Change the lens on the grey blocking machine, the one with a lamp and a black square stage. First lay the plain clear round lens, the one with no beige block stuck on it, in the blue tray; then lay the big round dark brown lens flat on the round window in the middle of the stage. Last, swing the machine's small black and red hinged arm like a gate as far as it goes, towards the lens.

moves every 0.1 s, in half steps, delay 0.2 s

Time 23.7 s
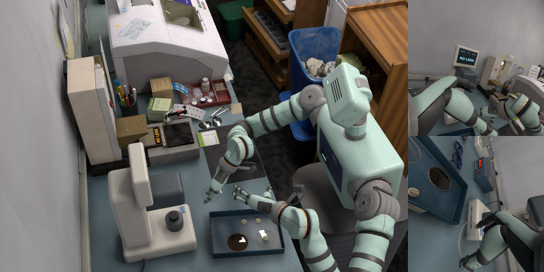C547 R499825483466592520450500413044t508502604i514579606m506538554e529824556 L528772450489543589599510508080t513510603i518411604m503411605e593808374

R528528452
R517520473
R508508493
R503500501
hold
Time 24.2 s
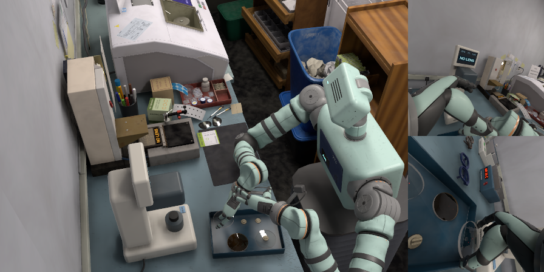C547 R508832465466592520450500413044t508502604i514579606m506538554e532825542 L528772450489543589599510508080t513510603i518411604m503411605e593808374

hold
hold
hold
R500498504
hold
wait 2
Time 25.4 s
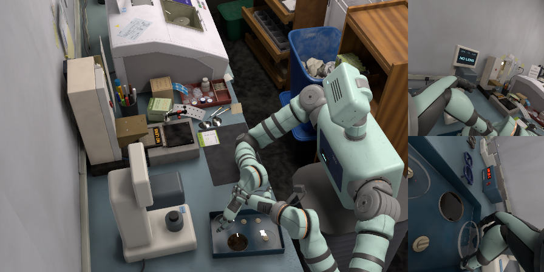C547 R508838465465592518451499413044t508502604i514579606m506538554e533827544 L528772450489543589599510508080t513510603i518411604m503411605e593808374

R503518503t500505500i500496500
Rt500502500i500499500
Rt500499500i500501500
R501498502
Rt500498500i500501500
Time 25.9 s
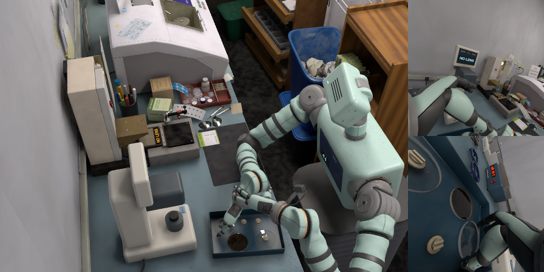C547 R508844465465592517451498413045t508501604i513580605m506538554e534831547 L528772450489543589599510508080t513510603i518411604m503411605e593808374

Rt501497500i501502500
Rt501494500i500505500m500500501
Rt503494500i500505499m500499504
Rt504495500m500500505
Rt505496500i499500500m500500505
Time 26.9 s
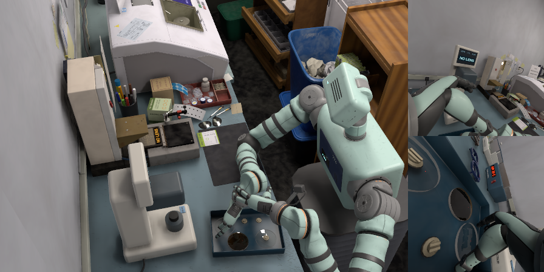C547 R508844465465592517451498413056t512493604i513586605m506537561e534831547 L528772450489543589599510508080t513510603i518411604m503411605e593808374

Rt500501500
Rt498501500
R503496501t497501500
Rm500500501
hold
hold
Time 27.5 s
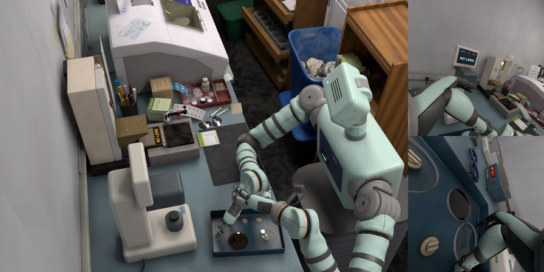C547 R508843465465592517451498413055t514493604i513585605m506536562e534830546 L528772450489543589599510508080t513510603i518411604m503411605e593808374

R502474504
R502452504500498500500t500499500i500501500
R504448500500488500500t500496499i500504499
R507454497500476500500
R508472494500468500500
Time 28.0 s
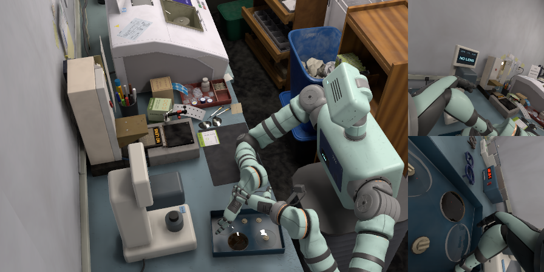C547 R508837465465592517453498412056t513492604i513586605m506536563e533829545 L528772450489543589599510508080t513510603i518411604m503411605e593808374

R508488494500464500500
R509496496500464500500
R509498496500464500500
R510498494500462500500
R510498494500462500500
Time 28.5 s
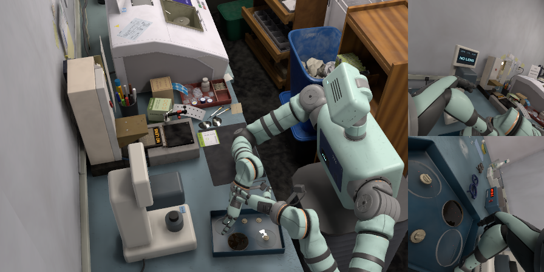C547 R510832463461592505482498402061t513489603i513589604m506536563e530825548 L528772450489543589599510508080t513510603i518411604m503411605e593808374

R508498494500462500500
R508498494500462500500
R508498494500462500500
R508498494500464500500
R508498494500464500500e502502495
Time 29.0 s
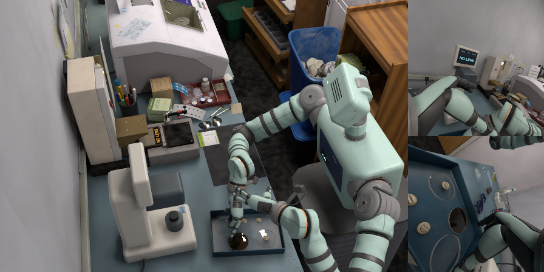C547 R512832460462592491519499402061t513489603i513589604m506536563e529823551 L528772450489543589599510508080t513510603i518411604m503411605e593808374

R511498495500462500500
R508498494500462500500
R508498494500462500500
R508498494500462500500
R508498494500464500500
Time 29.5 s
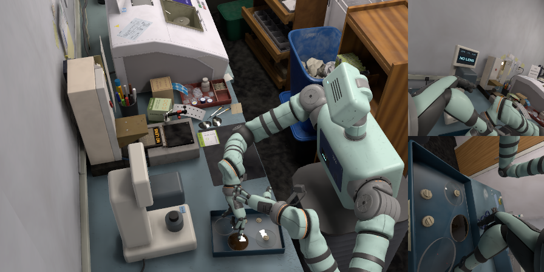C547 R514833457467592478552499415061t513489603i513589604m506536563e528822550 L528772450489543589599510508080t513510603i518411604m503411605e593808374

R508498494500464500500
R508496494500462500500
R508496494500462500500
R508498493500464500500
R508498493500464500500
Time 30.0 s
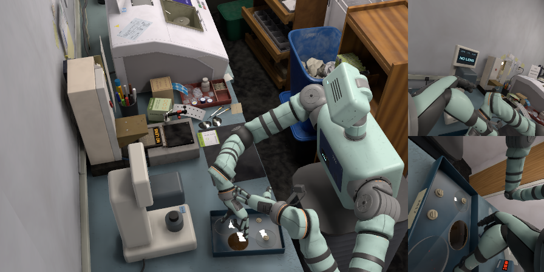C547 R516833455477592468579499439061t513489603i513589604m506536563e527819545 L528772450489543589599510508080t513510603i518411604m503411605e593808374

R508498494500462500500
R508498494500464500500
R507498495501466502500
R507498495501472502500
R506496498500482500500
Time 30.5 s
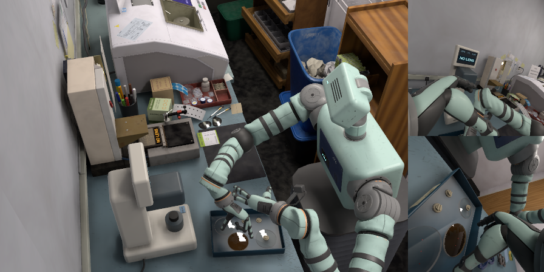C547 R518833452488592462594498467061t513489603i513589604m506536563e527814537 L528772450489543589599510508080t513510603i518411604m503411605e593808374

R503496501500492500500
hold
hold
R503516503
R503536503
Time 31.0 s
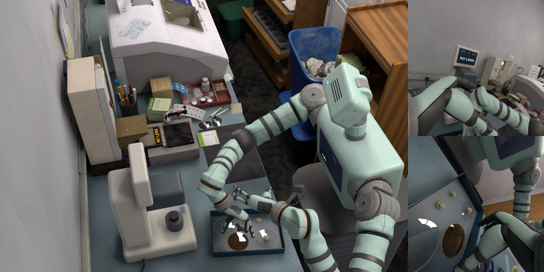C547 R519833451494592461598499482061t513489603i513589604m506536563e527811533 L528772450489543589599510508080t513510603i518411604m503411605e593808374

R503544503501498502500
R503544503
R503534503
R502524504
R502516504
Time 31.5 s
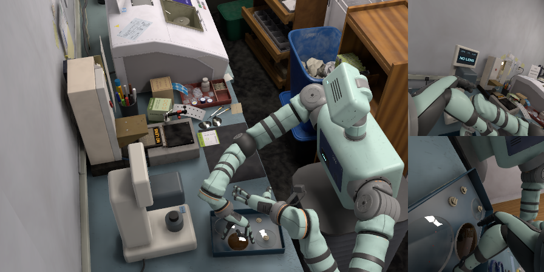C547 R520844451494592462598499482061t513489603i513589604m506536563e529816533 L528772450489543589599510508080t513510603i518411604m503411605e593808374

R499520503t501504501i501497501
R498520501t503506502i503495502
Ri503494502
Ri504497502
Rt505511503i504495502m500500498
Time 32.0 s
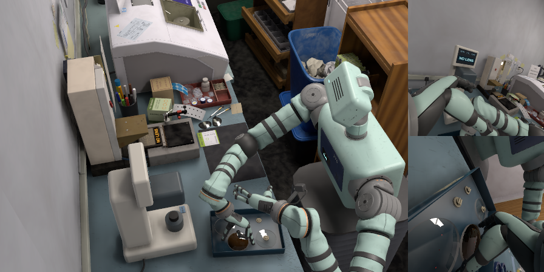C547 R520845452493592461598500482062t508487602i509588603m506536563e530818533 L529772451489544589599510508080t513510603i518411604m503411605e593808374

Rm500500497
hold
R497518499502500499500m500500497
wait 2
Rt505517504i504488504
Rt505526505i504479505m500500499
Rt505535504i504471504m500500498
R499520498m500500497
Rt507528501i504472503
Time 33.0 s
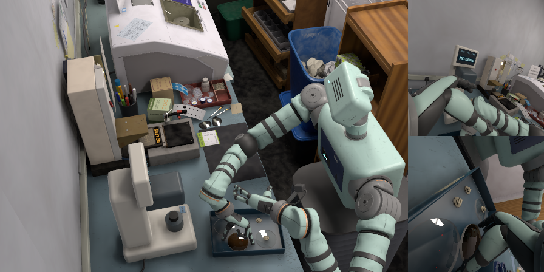C547 R520845452493592461598500482059t507490603i509587604m506536558e530818534 L528772451489544589599510508080t513510603i518411604m503411605e593808374

Rt509522500m500500498
hold
hold
Rt510520499i504473502m500501499
Rt510514501i504479503
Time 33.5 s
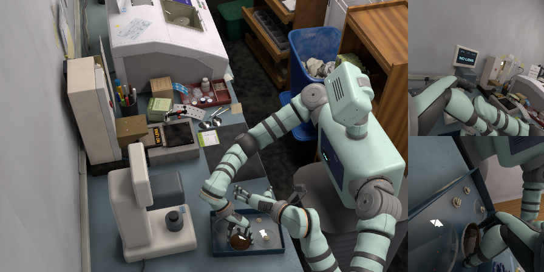C547 R520845452494591460598499482041t502506605i509583605m506537554e530818534 L529772451489544589599510508080t513510603i518411604m503411605e593808374

Rt510510501i504483503m500501499
Rt510507501i504486503
Rt510505501i504488502
Rt510503501i504490502m500500499
Rt510502501
R497518499
R497510499i504490502
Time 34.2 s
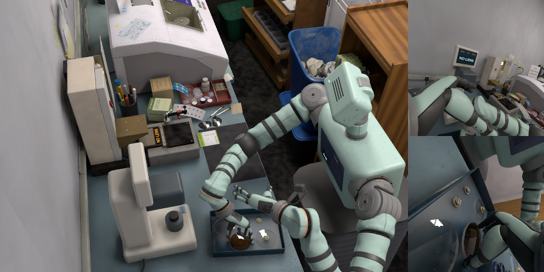C547 R520845452494591460598499482042t502506604i509584605m506538553e530818534 L529772451489544589599510508080t513510603i518411604m503411605e593808374

R496500500
R496492502
R499478503m500500501
R502458504t503503500i501493501e496484495
R501438508500504500500t499505500
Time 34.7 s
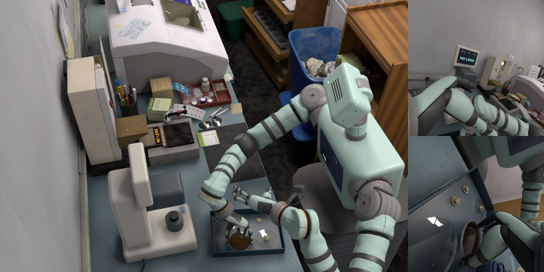C547 R520844451494592461598499483043t507505605i511583605m506538552e529817533 L528772450489543589599510508080t513510603i518411604m503411605e593808374

R499420513500510500500
R491428525500518500500t498506500
R484458539498528501500
R478482546497536499500t499506500i501495501
R477490548499538498500
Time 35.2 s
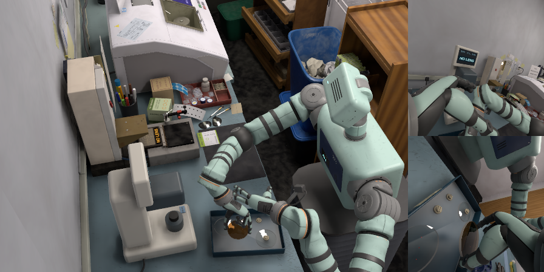C547 R518828454490592462597500475044t510502605i513580606m506538553e525810537 L528772450489543589599510508080t513510603i518411604m503411605e593807374

R477490548500536500500
R476490547500536500500
R476492547500536500500
R478492546500536500500
R478492546499538498500
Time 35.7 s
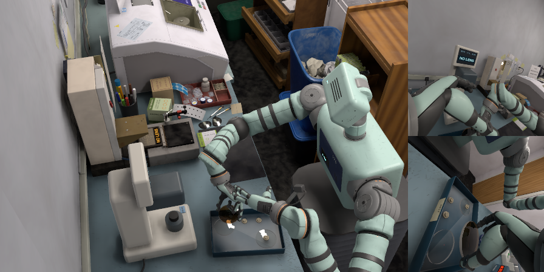C547 R511825467478592467582500443044t509503604i514581606m506538553e524814553 L528772450489543589599510508080t513510603i518411604m503411605e593808374

R477490548499538498500
R477490548500536500500e507506543
R476492547500536500500
R475492545500538500500
R476490547500538500500
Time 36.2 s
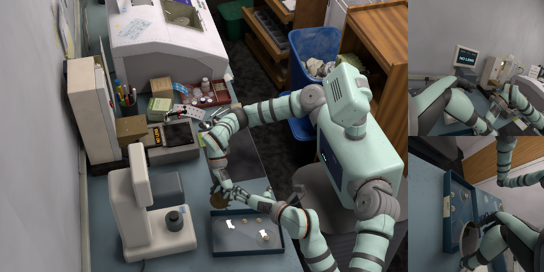C547 R504823480468592477557499418044t509503604i514581606m506538553e525815568 L528772450489543589599510508080t513510603i518411604m503411605e593808374

R478490546500536500500
R478490546500536500500
R477490544500536500500
R475490545500538500500
R475490545500538500500e509494527
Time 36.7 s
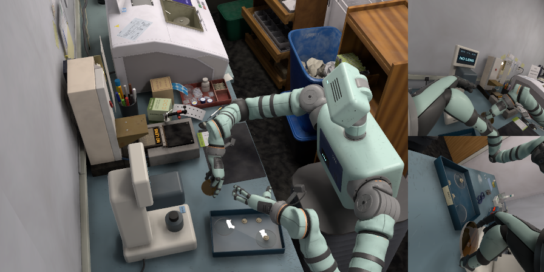C547 R497821493462592489524499403044t509503604i514581606m506538553e527814579 L528772450489543589599510508080t513510603i518411604m503411605e593808374

R476490547501536502500e508494525
R476490547503536501500e505490524
R475490545500538500500
R475490545500538500500
R475490545500538500500
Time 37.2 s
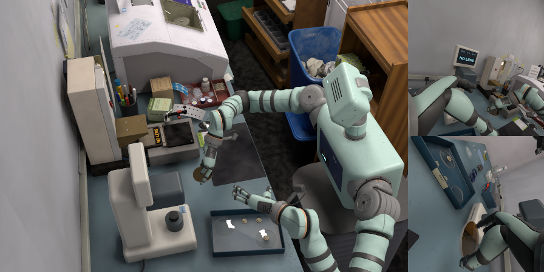C547 R489819506461592504489499401044t509503604i514581606m506538553e530811588 L528772451489543589599510508080t513510603i518411604m503411605e593808374

R475490545500536500500
R475490549500536500500
R472492559500536500500
R468494574501536502500
R463496589501530502500e524496538
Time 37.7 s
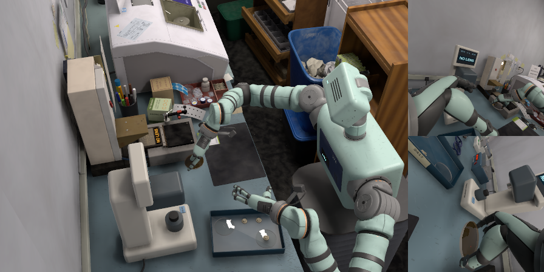C547 R482817519465592517454499411044t509503604i514581606m506538553e531807594 L528772451489543589599510508080t513510603i518411604m503411605e593808374

R462500598500522500500e530500542
R466504601502514499500e533498545
R469506599e537500543
R475504586501502502500e531502535
R483502563
